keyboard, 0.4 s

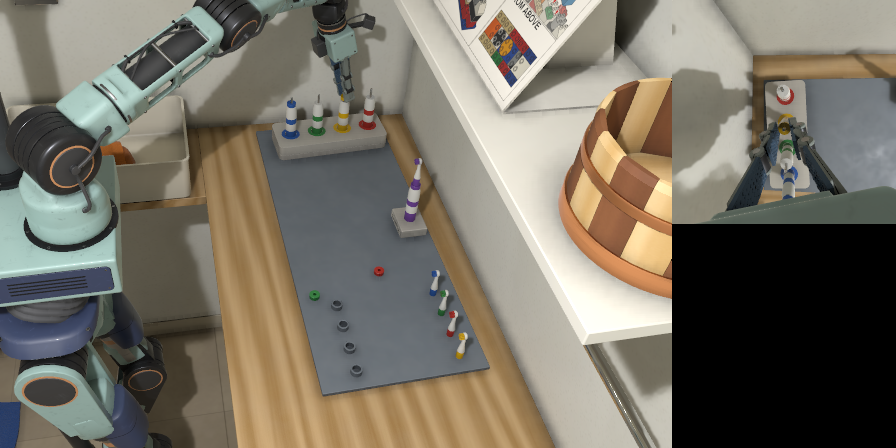R 85 974 1474, 22 97 12, 47 0 -88, 20. Base. Camera 1132, 4 69 72, 100 -6 0

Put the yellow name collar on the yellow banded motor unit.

> f3 s1 x6
